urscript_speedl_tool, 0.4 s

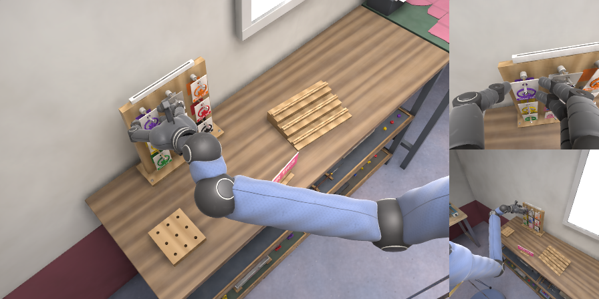R -227 772 605, -57 46 68, 81 17 56, 50, tips 0 -37 177, 15 37 178, -15 34 178. Base. Camera 1069, -4 83 55, 100 5 0

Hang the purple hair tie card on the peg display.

speedl(in_tool([0.001, -0.002, 0.002, 0.00, 0.00, 0.00]), a=5)
rq_move(196)
set_thumb([0.000, 0.000, 0.000])
set_index([0.000, 0.000, 0.000])
set_middle([0.000, 0.000, 0.000])
set_base([0.000, 0.000, 0.000])
